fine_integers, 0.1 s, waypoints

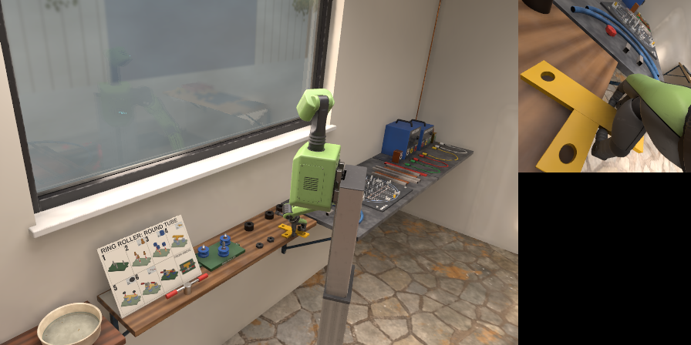R 157 -471 3, -8 1 -100, -41 -91 2, 21, tips 17 22 107, 17 70 108, 7 45 64, -10 42 56. Base. Camera -135 1522 1243, 24 -89 -40, -96 -28 5
15664,-47074,268,30616,-6656,-1297,2062,1688,2180,10704,1685,7026,10751,658,4458,6413,-991,4180,5633,0,0,0

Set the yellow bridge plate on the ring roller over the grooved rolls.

15694,-47039,3803,30811,-6819,-1342,545,1873,3985,10014,2000,5295,9971,660,4497,6321,-990,4229,5598,33,0,-6
